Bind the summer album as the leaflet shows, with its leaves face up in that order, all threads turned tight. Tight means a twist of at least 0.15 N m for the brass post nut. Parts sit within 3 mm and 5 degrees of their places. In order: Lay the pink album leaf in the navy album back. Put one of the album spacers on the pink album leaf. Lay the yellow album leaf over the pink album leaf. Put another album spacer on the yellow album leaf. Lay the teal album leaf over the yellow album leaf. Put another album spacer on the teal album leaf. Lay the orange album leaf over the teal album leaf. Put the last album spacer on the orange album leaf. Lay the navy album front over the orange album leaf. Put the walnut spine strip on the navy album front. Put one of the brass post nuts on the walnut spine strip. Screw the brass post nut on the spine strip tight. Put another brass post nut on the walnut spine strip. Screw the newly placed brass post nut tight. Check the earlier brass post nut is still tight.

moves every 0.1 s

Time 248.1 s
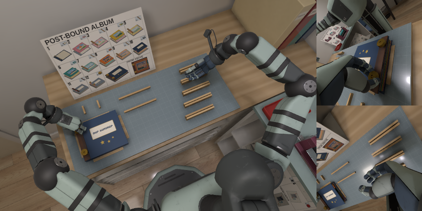C568 R531690360413528460519595525018t513524604i517554605m503554605r489555602e616653326 L415721308501600500404500528015t518474604i519445605m504447604r491466551e428656259

L501499499500520500500t496472487m501512495r500499498
L501499499500520501500r500499498e508506514
L501499499500520501500
L501499498500520500500t491474488m501511495r500499498e509504513
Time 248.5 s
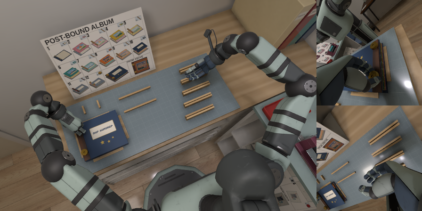C568 R532690360413528460519595525018t513524604i517554605m503554605r489555602e616653326 L416721309500600500417500555015t521473604i519445605m504448604r491465548e431659265

L501499498500519500500e510499511
L500499498500512500500t488475488i499516494m500509496r500499499
Lt487475489i499514495
Lt486476489
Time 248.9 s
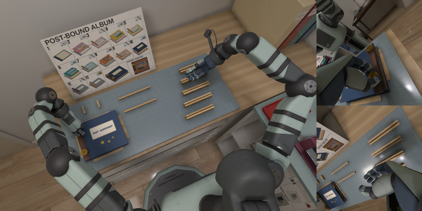C568 R532690360413528460519595525018t513524604i517554605m503554605r489555602e616653326 L415721308500600500427500569013t521473603i520447605m503447604r491464547e433658267

Lt486477489i498512496m501511495
Lt491482493i498509497m501509496
Lt496494498i499503499m501503499
Lt500501500i500499500m501500500
Lm500499500
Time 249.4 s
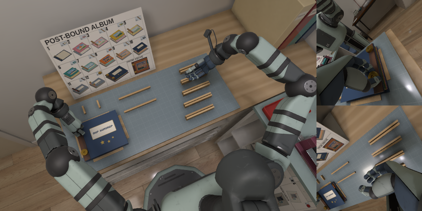C568 R532690360413528460519595525018t513524604i517554605m503554605r489555602e616653326 L415721308500600500427500569016t522474603i521445605m503446605r491464547e433658267

L501499499t499501500
L501499499i500499500m500499500
Lt499502500i500497500m500497500
Lt496508500i500493500m500493500r500501502
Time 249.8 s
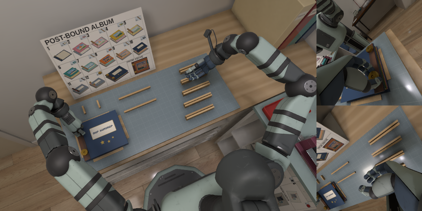C568 R532690360413528460519595525018t513524604i517554605m503554605r489555602e616653326 L415721309500600500428500569021t522476604i521443605m503443605r491464547e433658268

Lt492510501i499492500m501492500r500502505
Lt492507501i499495500m502495500r500502506
Li499499500m502499500
Lr500500504
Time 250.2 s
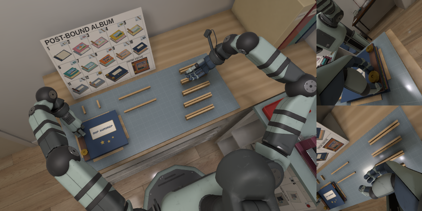C568 R532690360413528460519595525018t513524604i517554605m503554605r489555602e616653326 L416721309500600500428500569035t514485605i520437605m505437605r491466553e433658268

hold
Lt499499500
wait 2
Lt500498500
L501500498500499500500t500494499i500502500m500502500r500500499
L501499498500497500500t500499500i500501500m500501500r500500501
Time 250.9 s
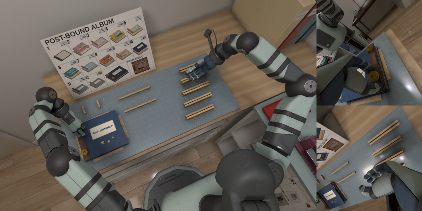C568 R532690360413528460519595525018t513524604i517554605m503554605r489555602e616653326 L416721308500600500427500569032t513482604i520438605m505438605r491466555e433658267

L500499498500492500500t500501500
L500500499500476500500r500500501
L501500499500460500500
L500499498500453501500
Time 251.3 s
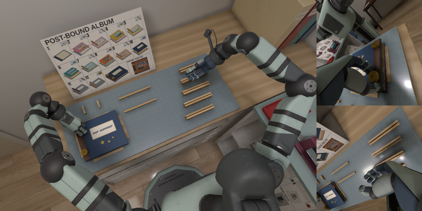C568 R532690360413528460519595525018t513524604i517554605m503554605r489555602e616653326 L416721309500600500408501539032t513483604i520438605m505439605r491466556e430656262

L500499497500454501500
L501499498501471500500
hold
hold
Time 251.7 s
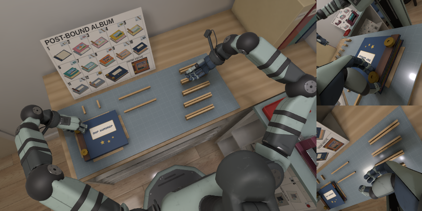C568 R532689360413528460519595525018t513524604i517554605m503554605r489555602e616653326 L415721308500600500400500496032t513483604i520438605m505439605r491466556e428649254

hold
Lt500498500i500501500m500501500
Lt500495500i500504500m500504500
L501499499t500495500i500508500m500508500
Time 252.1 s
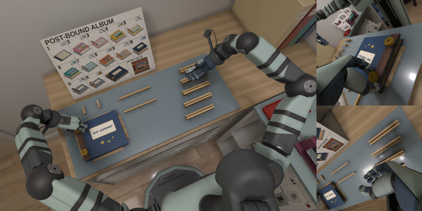C568 R532690360413528460519595525018t513524604i517554605m503554605r489555602e616653326 L415721308500600500400500496029t513481604i520440605m505440605r491466556e428649254

Lt500495500i500505500m500504500
Lt500496500i500504500m500504500
L500500499500501500500t500496500i500499500m500499500
L500500499500503500500t501489497i499506498m500505498r500500499
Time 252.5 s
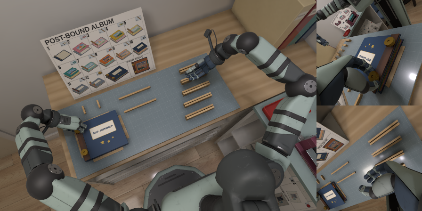C568 R532690360413528460519595525018t513524604i517554605m503554605r489555602e616653326 L415721308500600500400500497021t513477605i520444605m505444605r491466556e428650254

L501499499500506500500t502478491i498512496m500511495r500500497
L501499499500511500500t503470486i498518494m499517493
L501499499500516500500i498516494
L501499499500518500500i498517494r500500498
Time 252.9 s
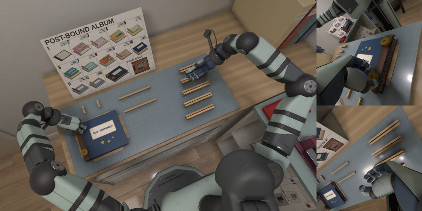C568 R531690360413528460519595525018t513524604i517554605m503554605r489555602e616653326 L415721308500600500400500509017t514475604i520446605m505445604r491466553e428652257

L501499500500520500500r500500498
L501499499500520500500t499471487r500500498
L501499499500520500500
L501499499500520500500t496473487i498516494m501512494r500500498
